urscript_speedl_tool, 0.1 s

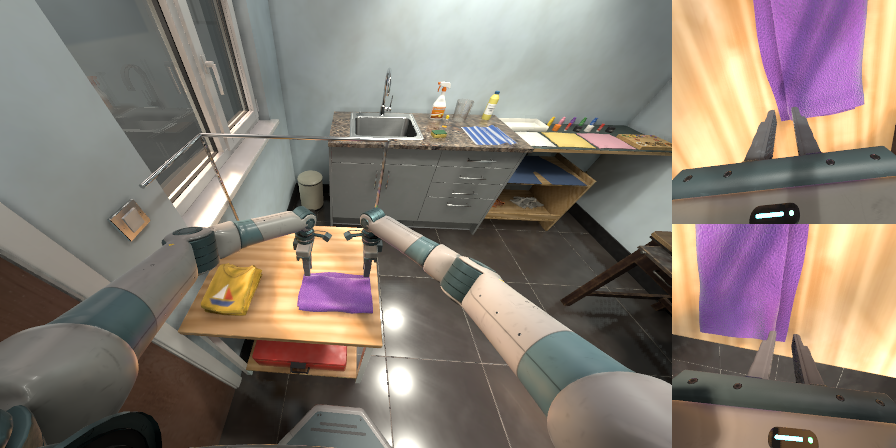R 124 784 508, 0 99 -13, 7 13 99, 27. L -114 786 514, -1 99 -13, -7 -13 -99, 27. Base. Head 4 45. Camera 1628, 0 71 70, 100 0 0

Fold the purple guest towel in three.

speedl(in_tool([0.000, -0.023, -0.044, -0.19, 0.01, 0.00]), a=5) # right
rq_move(205) # right
speedl(in_tool([0.004, 0.021, -0.044, 0.19, 0.01, 0.00]), a=5) # left
rq_move(202) # left
set_base([0.000, 0.000, 0.00])
set_head([0.00, 0.00])
